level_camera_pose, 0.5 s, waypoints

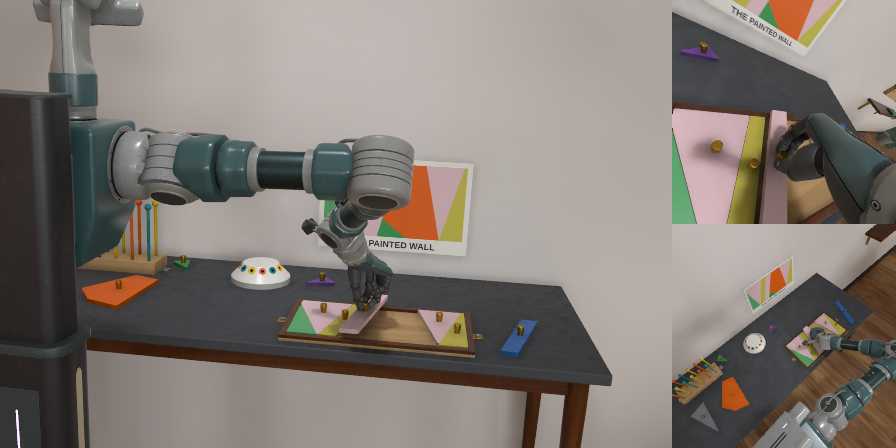R 80 513 1442, 0 100 7, 67 -5 74, 6, tips 15 38 125, 22 59 124, 4 59 123, -9 33 67, -20 34 61. Base. Camera 569, 1 23 97, 100 -4 0
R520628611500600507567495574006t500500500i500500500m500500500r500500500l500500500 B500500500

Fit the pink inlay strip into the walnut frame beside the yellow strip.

R520631610500600507567495574000t500512496i500496499m500495498r500499501l501500500
